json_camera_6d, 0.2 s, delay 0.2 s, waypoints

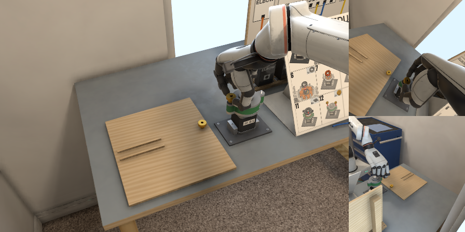R 154 -43 794, 8 73 68, -39 -60 70, 14, tips 24 41 155, 25 91 156, 9 62 98, -14 58 85, -31 57 77. Camera 635, -7 -74 -67
{"arm": {"position": [0.154, -0.043, 0.794], "rotation": [-0.919, 0.315, -0.235, -0.386, -0.604, 0.697], "gripper": 0.014, "thumb": [0.024, 0.041, 0.155], "index": [0.025, 0.091, 0.156], "middle": [0.009, 0.062, 0.098], "ring": [-0.014, 0.058, 0.085], "little": [-0.031, 0.057, 0.077]}}

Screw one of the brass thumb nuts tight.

{"arm": {"position": [0.153, -0.044, 0.795], "rotation": [-0.694, 0.522, -0.495, -0.716, -0.436, 0.545], "gripper": 0.014, "thumb": [0.025, 0.041, 0.155], "index": [0.024, 0.092, 0.157], "middle": [0.008, 0.061, 0.105], "ring": [-0.014, 0.057, 0.093], "little": [-0.030, 0.056, 0.084]}}
